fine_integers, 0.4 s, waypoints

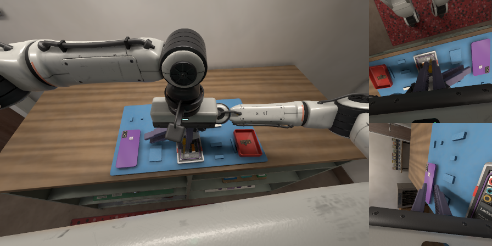R 408 79 55, 5 90 -44, -2 -44 -90, 20. L 328 -33 133, 0 0 -100, 14 99 0, 10. Base. Head -8 54. Camera 142 -10 501, 58 -8 -81, -13 -99 0
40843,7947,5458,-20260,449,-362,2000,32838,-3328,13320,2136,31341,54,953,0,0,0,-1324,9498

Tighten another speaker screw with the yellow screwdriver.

40836,7939,5419,-20260,452,-360,2000,33029,-3362,13350,-12600,28792,19,0,0,-8,-1,-1335,9489
